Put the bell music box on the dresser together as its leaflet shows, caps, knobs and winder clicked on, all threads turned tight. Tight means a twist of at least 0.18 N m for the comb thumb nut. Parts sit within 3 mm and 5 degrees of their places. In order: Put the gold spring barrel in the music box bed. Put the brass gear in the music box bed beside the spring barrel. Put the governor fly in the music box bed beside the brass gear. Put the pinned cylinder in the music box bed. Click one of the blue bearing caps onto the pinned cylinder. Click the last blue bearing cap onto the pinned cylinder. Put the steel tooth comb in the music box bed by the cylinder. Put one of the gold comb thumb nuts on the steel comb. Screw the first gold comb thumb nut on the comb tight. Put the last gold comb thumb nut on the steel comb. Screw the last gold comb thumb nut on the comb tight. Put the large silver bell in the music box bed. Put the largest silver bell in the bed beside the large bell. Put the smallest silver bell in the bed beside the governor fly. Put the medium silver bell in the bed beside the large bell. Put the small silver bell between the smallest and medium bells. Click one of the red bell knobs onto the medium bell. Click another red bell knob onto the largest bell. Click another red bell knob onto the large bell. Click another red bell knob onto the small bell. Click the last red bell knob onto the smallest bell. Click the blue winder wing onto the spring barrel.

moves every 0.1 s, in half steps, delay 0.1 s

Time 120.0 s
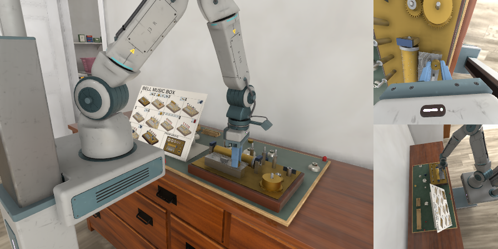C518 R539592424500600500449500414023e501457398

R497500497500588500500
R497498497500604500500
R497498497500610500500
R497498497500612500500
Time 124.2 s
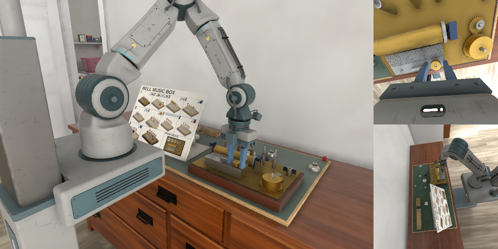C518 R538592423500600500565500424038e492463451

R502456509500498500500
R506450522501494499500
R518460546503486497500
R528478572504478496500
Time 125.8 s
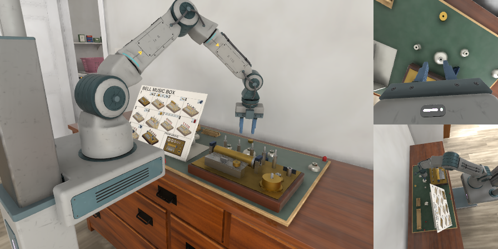C518 R564588489503598518599500485038e494476465

R539532600510470499500
R538532598510470499500
R533534584507474499500
R525538564506480500500
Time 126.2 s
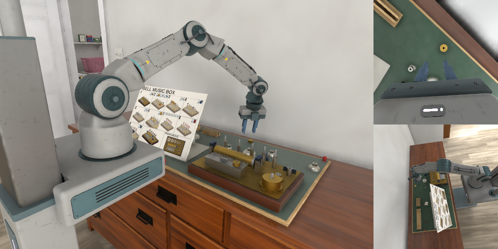C518 R573595511497597524600501508038e503493470

R517534536506488500500
R506526513
R501514501
hold
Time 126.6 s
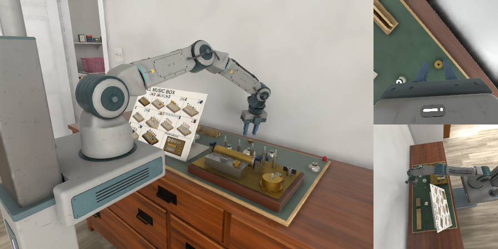C518 R576602520494596527598501518038e508506470

R501502499
hold
R500500500500500500508
R504510499
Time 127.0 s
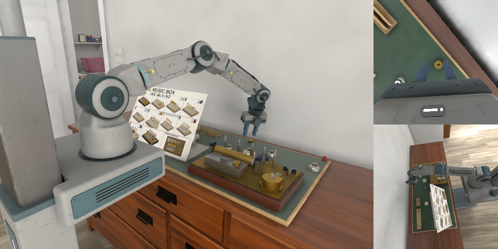C518 R576603520495596527598500518038e508507470

R512526495
R512534495499502499500
R507532499
R503522500
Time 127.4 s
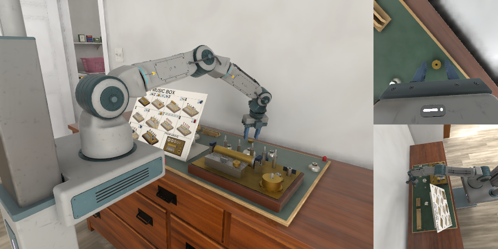C518 R578607519495596527598500517046e509511470

R501510499
hold
hold
R499500501500500500460
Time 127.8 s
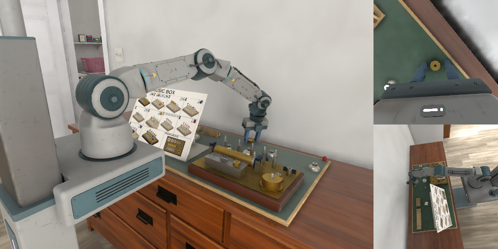C518 R579610519496596527599500517046e510513470

R500500500500500500460
R500500500500500500460
R500500500500500500490
R500500500500500500490
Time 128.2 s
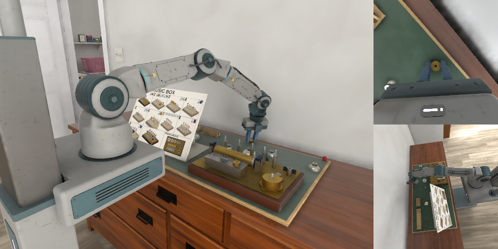C518 R579610519496596527599500517024e510513470

R499488499500500500490
R497472497
R488460484500496500500
R473458465500490500500
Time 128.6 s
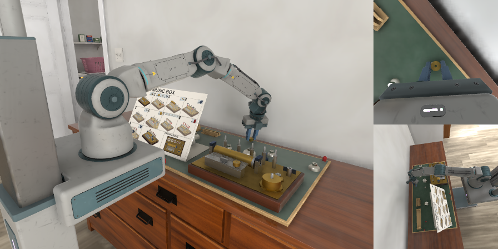C518 R578606518496596527598500518024e509511470

R459456446500484500500e478416488
R447454429500480500500e474406480
R442454421499478501500
R440454419499476501500
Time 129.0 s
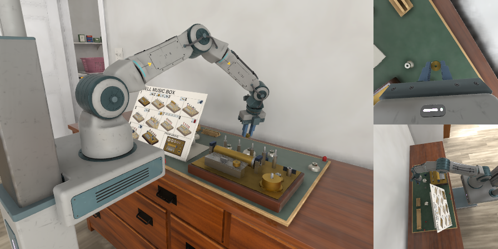C518 R568597506493596527595499530024e505493467

R440454419499476501500
R439454418499476501500
R439454418499476501500
R440454419500478500500
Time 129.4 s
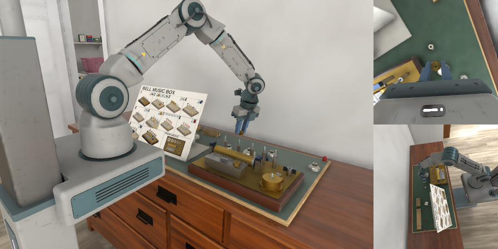C518 R555587489488596524589499546024e499474458

R442462421500478500500
R440476419499476501500
R440488416499476501500
R438496413499476501500
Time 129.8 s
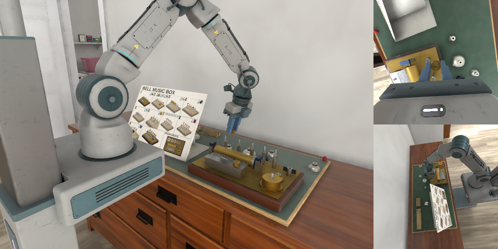C518 R542580472484596522579499561024e492461448

R435498410499474501500
R434500412499474501500
R438502416499476501500
R444506424500478500500
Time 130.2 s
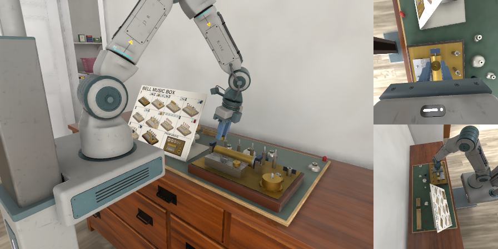C518 R528580453480596518567500575024e488453438

R458516441500484500500
R472532460499490501500
R485536481499494501500
R495528494
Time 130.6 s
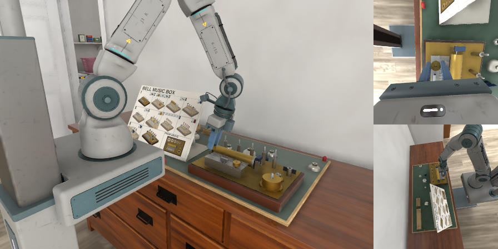C518 R520584441478596516558500581024e488451433

R499516499
hold
hold
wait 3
R504502499
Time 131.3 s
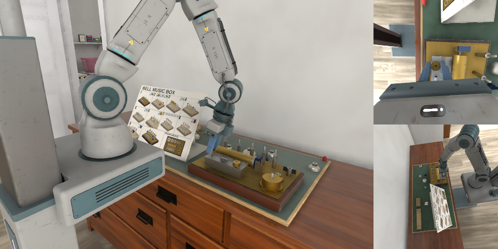C518 R519587441478596516558500582024e491453433

R504504499
R504506499
R501510499
R500512500
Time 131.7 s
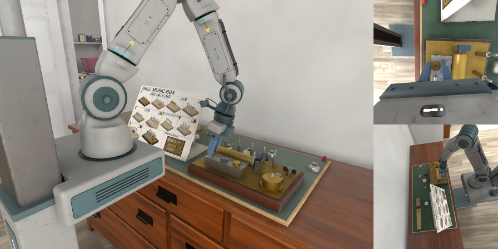C518 R520588441477596516558500582024e492454433

R500512500
R500510500
R500510500
R500500500
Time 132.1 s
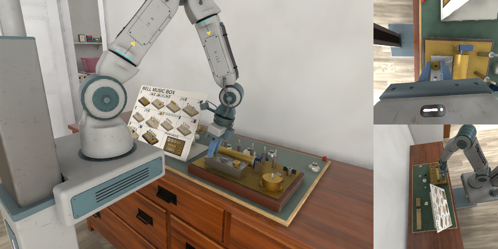C518 R520591441478596516558500582024e493455433

hold
hold
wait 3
R500500500500500500511
hold
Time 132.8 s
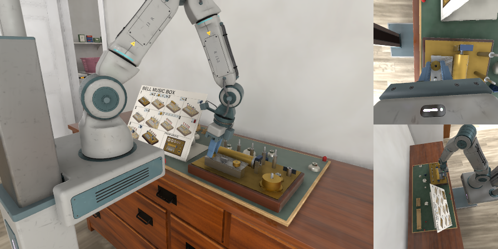C518 R520591441478596516558500582024e493455433

hold
hold
R500500500499498499500
R500498500497478497500
R497496500496454493500
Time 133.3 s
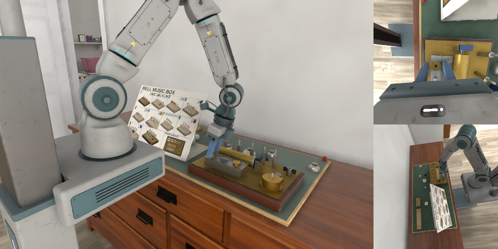C518 R520591441478596516557500582035e493455434

R499498499495428488500
R500500497495408483500
R501502499499400482500
R501502499502398482500
